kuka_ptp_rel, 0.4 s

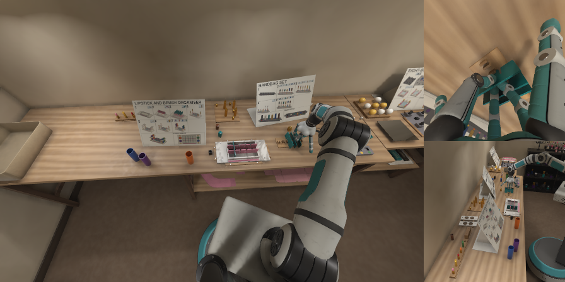R joints 9 69 57 0 54 -124, 749 -106 845, 0 0 -100, -42 91 0, 3, tips 0 -7 146, 106 -34 135, 7 8 147, -6 8 147, -107 -35 134. Torso joints 742. Base. Camera 10 212 1676, 52 20 -83, 36 -93 0

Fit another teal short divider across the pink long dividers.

PTP_REL {A1 0.05, A2 -5.14, A3 2.43, A4 0.00, A5 2.70, A6 -0.04}
GRIP(0.0)
SET_index({index_x -7.4, index_y 2.4, index_z 4.9})
SET_little({little_x 4.8, little_y 1.4, little_z 4.0})
